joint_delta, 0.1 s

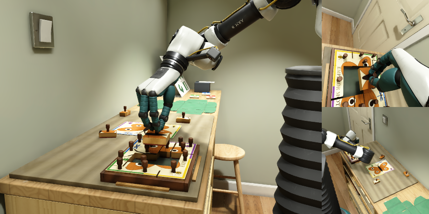R joints -24 59 129 22 -62 52, 378 -379 113, 4 0 -100, 98 -20 4, 3, tips 15 37 124, 24 54 126, 6 56 125, -10 43 56, -22 42 51. Torso joints 436. Base. Camera 902 -29 277, -82 -54 -19, -55 84 1

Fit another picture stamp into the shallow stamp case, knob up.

R509399536442422475497t501510496i498494498m500495498r500500500l500500500 B500500500
